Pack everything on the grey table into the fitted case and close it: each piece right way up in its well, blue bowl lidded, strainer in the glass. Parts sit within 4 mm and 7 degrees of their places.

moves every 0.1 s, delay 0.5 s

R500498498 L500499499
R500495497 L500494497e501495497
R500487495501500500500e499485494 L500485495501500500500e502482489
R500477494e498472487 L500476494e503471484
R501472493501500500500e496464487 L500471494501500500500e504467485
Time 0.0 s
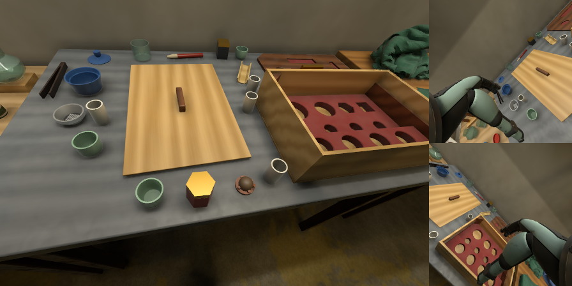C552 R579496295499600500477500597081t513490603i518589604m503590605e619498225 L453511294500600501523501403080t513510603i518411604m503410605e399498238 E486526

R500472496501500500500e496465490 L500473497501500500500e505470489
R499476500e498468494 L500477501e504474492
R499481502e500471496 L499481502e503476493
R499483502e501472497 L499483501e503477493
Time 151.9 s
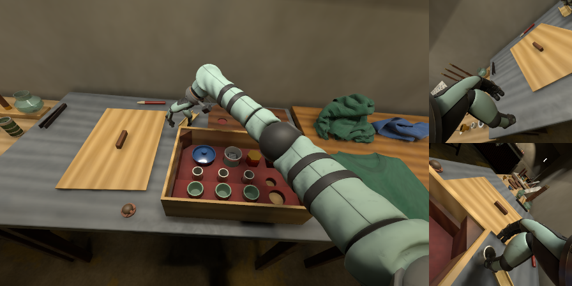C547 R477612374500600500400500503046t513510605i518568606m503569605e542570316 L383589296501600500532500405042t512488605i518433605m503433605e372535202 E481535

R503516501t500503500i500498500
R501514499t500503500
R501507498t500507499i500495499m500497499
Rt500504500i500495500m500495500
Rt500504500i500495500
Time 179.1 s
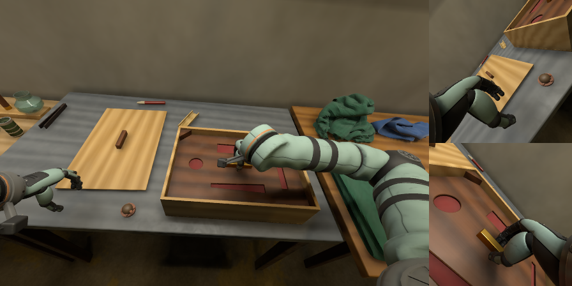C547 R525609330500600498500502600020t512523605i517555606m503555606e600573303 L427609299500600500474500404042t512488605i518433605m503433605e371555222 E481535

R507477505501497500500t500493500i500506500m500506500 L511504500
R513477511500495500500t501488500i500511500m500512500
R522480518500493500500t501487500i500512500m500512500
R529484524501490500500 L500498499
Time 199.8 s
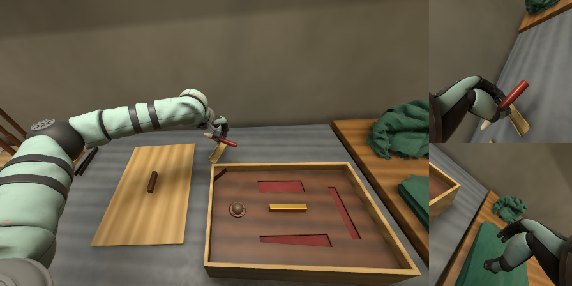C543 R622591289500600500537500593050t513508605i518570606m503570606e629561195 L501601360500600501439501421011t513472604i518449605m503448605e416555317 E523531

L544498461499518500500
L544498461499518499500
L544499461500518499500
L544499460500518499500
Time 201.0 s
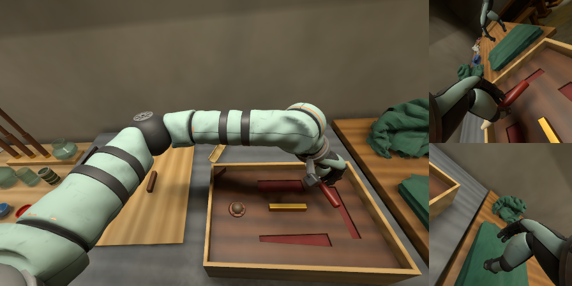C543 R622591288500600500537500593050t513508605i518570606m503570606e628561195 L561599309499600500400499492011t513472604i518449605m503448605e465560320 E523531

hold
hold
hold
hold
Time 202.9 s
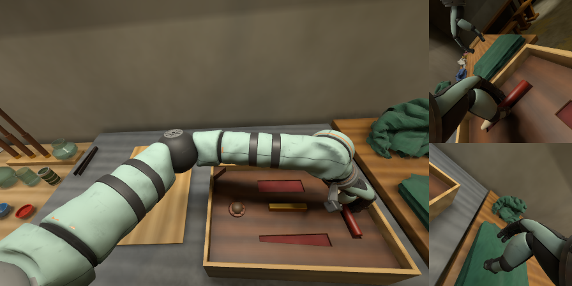C543 R622591288500600500537500593050t513508605i518570606m503570606e628561195 L569610302500600500400500506011t513472604i518449605m503448605e474568315 E523531

Li500499500m500499500
Lt500501500i500498500m500498500
Lt500501500i500497500m500497500
Lt500502500i500497500m500497500
Li500497500
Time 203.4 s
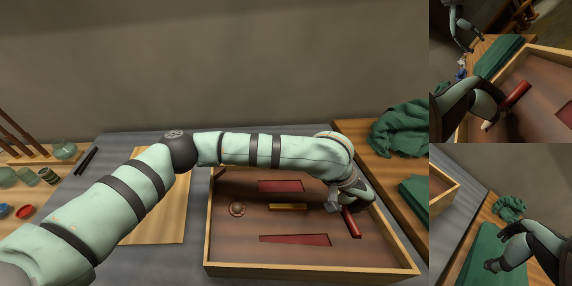C543 R622591288500600500537500593050t513508605i518570606m503570606e628561195 L569610302500600500400500506012t513474604i518449605m503448605e474568315 E523531

hold
L498492499t500502500i500498500m500498500
L497481500
L491476503500498500500t500505500i500496500m500495500
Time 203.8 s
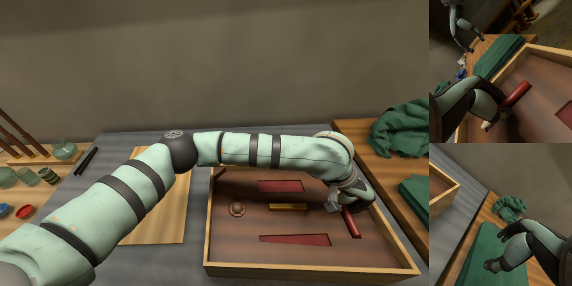C543 R622591288500600500537500593050t513508605i518570606m503570606e628561195 L569610302500600500400500506017t513475604i518446605m503446605e474568315 E523531

L482478508500494500500t500505500i500496500
L470484513500491500500
L458489519500488500500
L450493523500485500500
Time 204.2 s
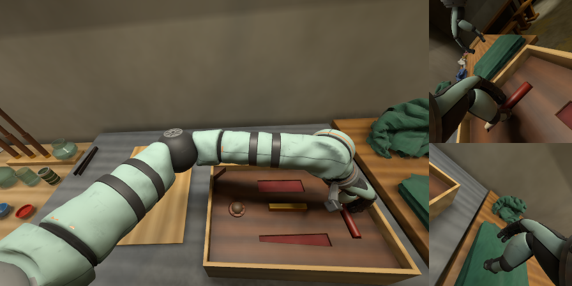C543 R622591288500600500537500593050t513508605i518570606m503570606e628561195 L569607302500600500400500506021t512477604i518443605m503443605e473565316 E523531

L447494525500483501500
L446494525500483501500
L446494525499484501500
L446493525499484501500
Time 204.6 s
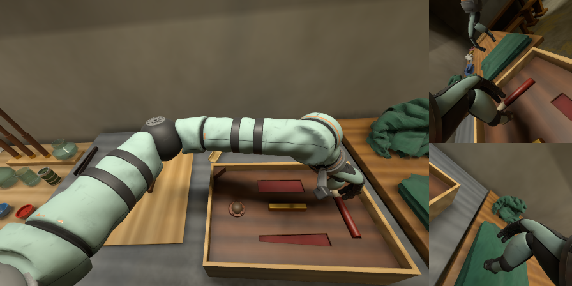C543 R622591288500600500537500593050t513508605i518570606m503570606e628561195 L554599309501600501401501489030t512482604i518439605m503439605e461561321 E523531

L446494525500483501500
L446494526500483501500
L446494526500483501500
L446494525500483501500
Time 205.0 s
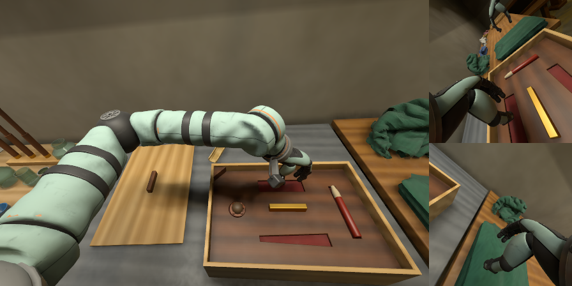C543 R622591288500600500537500593050t513508605i518570606m503570606e628561195 L534597319501600500405501468030t512482604i518439605m503439605e438557323 E523531

L446494525500484501500
L446494526500484501500
L446494526500483500500
L447494525500483500500
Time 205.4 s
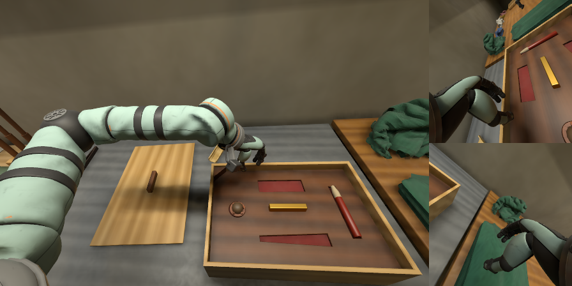C543 R622591288500600500537500593050t513508605i518570606m503570606e629561195 L510595330500600500417501444030t512482604i518439605m503439605e416551317 E523531

L447494525500483501500
L449494524500484501500
L452494522500485500500
L460494518500487500500
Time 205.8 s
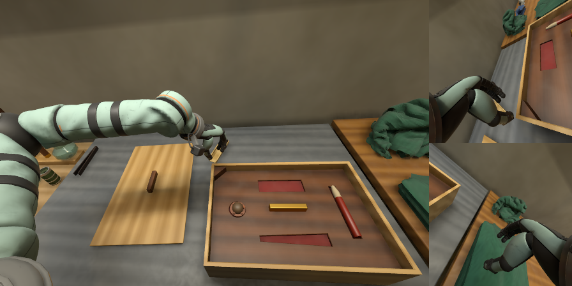C543 R622591288500600500537500593050t513508605i518570606m503570606e629561195 L487593342501600500433501425030t512482604i518439605m503439605e398545307 E523531

L472496512500491501500
L483497507500495501500
L493498503
hold
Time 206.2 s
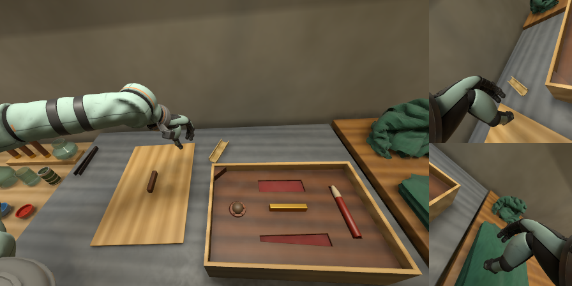C543 R622591289500600500537500593050t513508605i518570606m503570606e629561195 L464591353501600500454500411030t512482604i518439605m503439605e388538296 E523531

hold
hold
hold
hold
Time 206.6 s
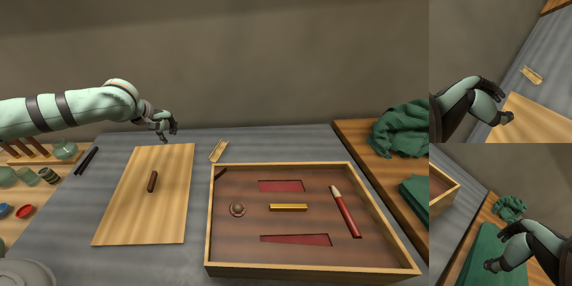C543 R622591289500600500537500593050t513508605i518570606m503570606e629561195 L456590357500600500462500408030t512482604i518439605m503439605e386536292 E523531

L501499498
hold
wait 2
B500502504
B500509516
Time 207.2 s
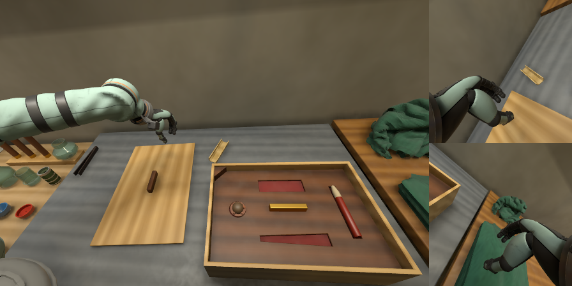C543 R622591289500600500537500593050t513508605i518570606m503570606e629561195 L456590356500600500462500408030t512482604i518439605m503439605e386536293 E523531

B499519532
B498527546
B498533557
B498537563
B497538565
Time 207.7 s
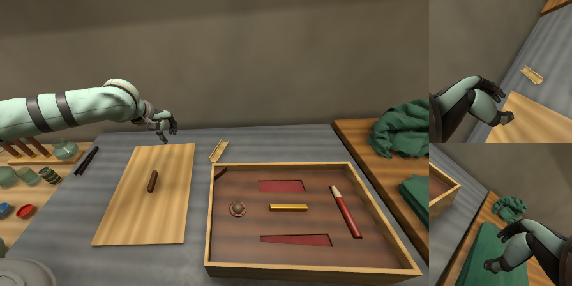C543 R622591289500600500537500593050t513508605i518570606m503570606e627561197 L456590357500600500462500408030t512482604i518439605m503439605e383536292 E523531

B497535561
B498530552
B499523539
B499513523
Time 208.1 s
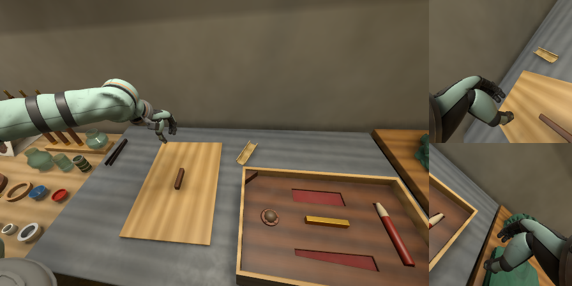C544 R622591289500600500537500593050t513508605i518570606m503570606e627561199 L456590356500600500462500408030t512482604i518439605m503439605e381536290 E523531

hold
hold
L503497498
hold
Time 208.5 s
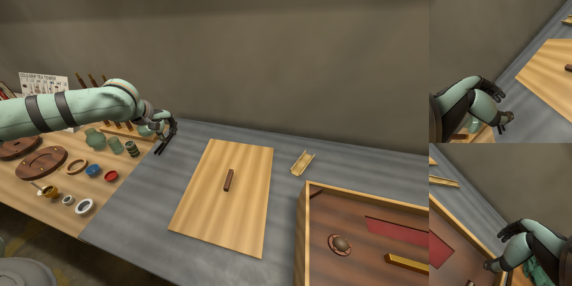C544 R623590288501600500537500593050t513508605i518570606m503570606e630561194 L457590356500600500462500408030t512482604i518439605m503439605e388536292 E523531

hold
hold
hold
hold
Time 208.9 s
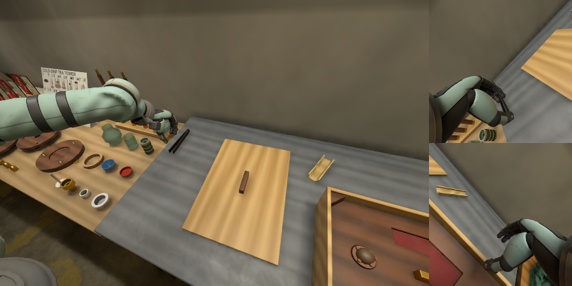C543 R622591289500600500537500593050t513508605i518570606m503570606e628561195 L456590356500600500462500408030t512482604i518439605m503439605e386537293 E523531

hold
E487500
E460502
E426503
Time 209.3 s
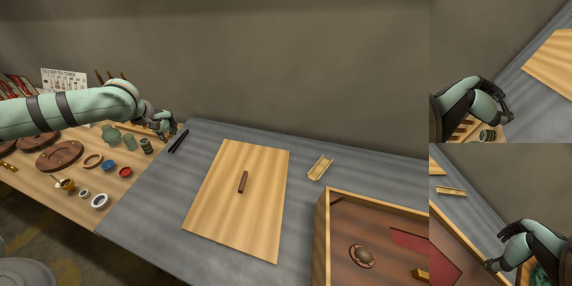C544 R622591289500600500537500593050t513508605i518570606m503570606e629561195 L456590356500600500462500408030t512482604i518439605m503439605e387536293 E523531

E396505
E380505
E381505
E398504
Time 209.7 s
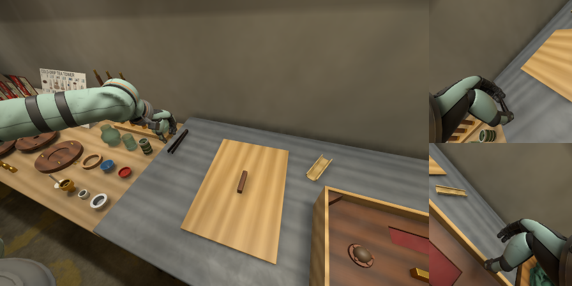C544 R620591292500600500535500594050t513508605i518570606m503570606e630561199 L453590355500600500464500407030t512482604i518439605m503439605e384536289 E521531

E430503
hold
hold
hold
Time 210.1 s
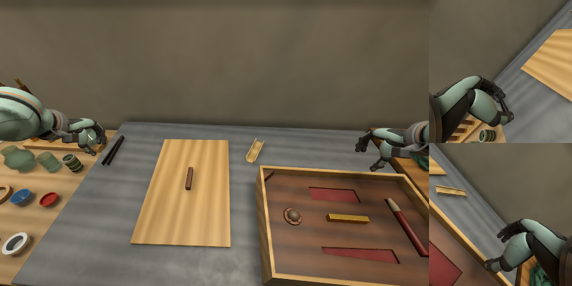C546 R582590337500600500492500600050t513508605i518570606m503570606e630560256 L403589324500600500507500400030t512482604i518439605m503439605e369536235 E496533

hold
hold
hold
R499499499500499500500
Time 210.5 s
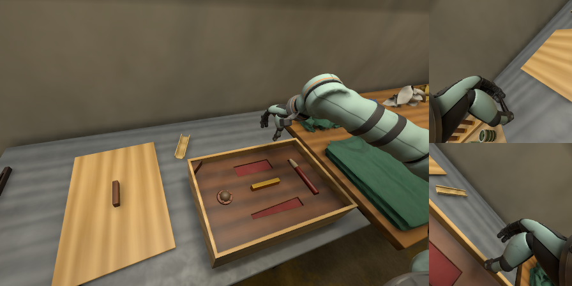C546 R547590356500600500463500593050t513508605i518570606m503570606e616560293 L380589291500600500536500407030t512482604i518439605m503439605e373536197 E478533

R490502501500495500500
R480506503500491500500
R468511505500486500500
R458514507500481500500
R453516508500478500500
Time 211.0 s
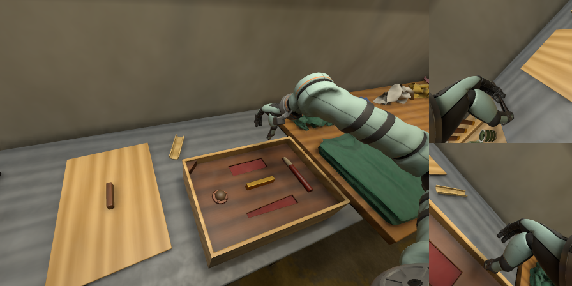C546 R545591357500600500461500592050t513508605i518570606m503570606e615561294 L379589290500600500536500407030t512482604i518439605m503439605e373536196 E478533

R452518508501477501500
R451520508501477501500
R451521508500477500500
R451521508500477500500e451520515
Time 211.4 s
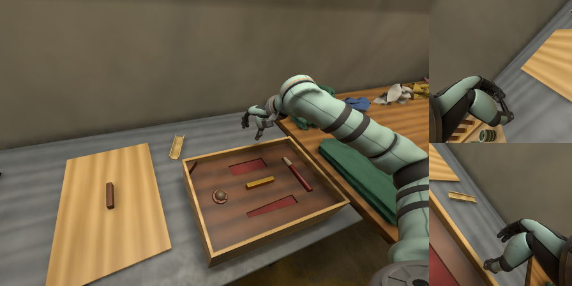C546 R532596359501600500443501582050t513508605i518570606m503570606e606569301 L379589291500600500536500407030t512482604i518439605m503439605e373536196 E478533

R452521508501477501500e449517512
R453521508501478501500e448511510
R454520507501479501500e446505508
R458518507501481500500e446500506
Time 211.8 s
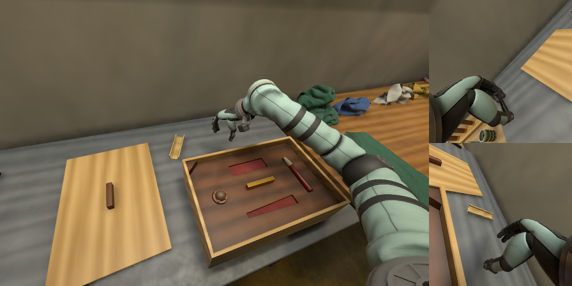C546 R510605363501600499418501558050t513508605i518570606m503570606e588579310 L379589290500600500536500407030t512482604i518439605m503439605e373536196 E478533

R464516506501483500500
R473512504501487501500
R482507502501491501500
R492503501
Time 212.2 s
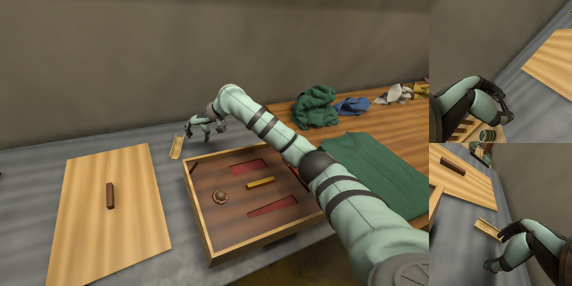C546 R489615367500600499404500527050t513508605i518570606m503570606e565584315 L379589290500600500536500407030t512482604i518439605m503439605e373536196 E478533

hold
hold
R502498499500500500500
hold
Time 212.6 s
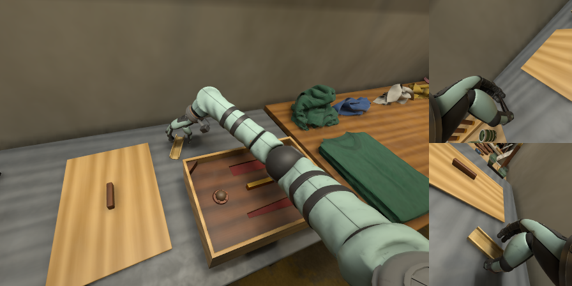C546 R476621369500600500400500506050t513508605i518570606m503570606e548581316 L380589290500600500536500407030t512482604i518439605m503439605e373536196 E478533

R500500499t500503500i500498500m500497500
R499506501i500499500m501499500
R499512502t500507499i500496499m501497499
R499513501t500500499i500501500m500499500
R500512500t500504500i500497500m500497500
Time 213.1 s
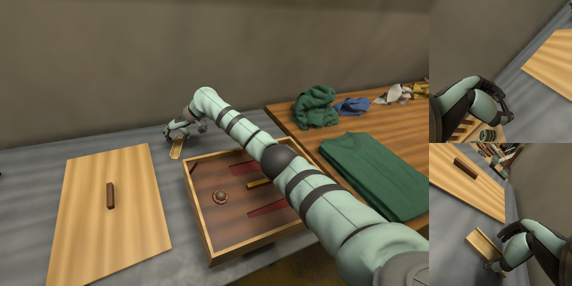C546 R475621369500600500400500505050t513508605i518570606m503570606e546581316 L379589290500600500536500407030t512482604i518439605m503439605e373536196 E478533

R502506499t500501500
Rt500504501i500495500m500495500
Rt500504500i500495500m500495500
Rt500504500i500495500m500495500
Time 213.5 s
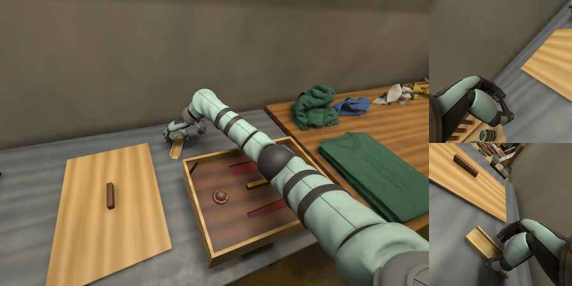C546 R474625370500600500400500505043t513513604i518567605m504568605e544582315 L379589290500600500536500407030t512482604i518439605m503439605e373536196 E478533

Rt500504500i500494500m500495500
Rt500502500i500498500m500499500
Rt500508499i500496499m500498499
R501499499t501513497i499493498m500497498
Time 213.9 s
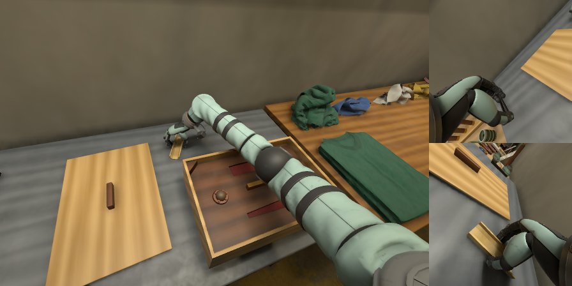C546 R474628370500600500400500505037t513515605i518564606m504564605e543583315 L379589290500600500536500407030t512482604i518439605m503439605e373536196 E478533

Rt501515497i499492498m500496498
R501497499t501515497i499491498m500494499
R503489498
R506479496500502500500
R513472493500506500500
R520468489500510500500
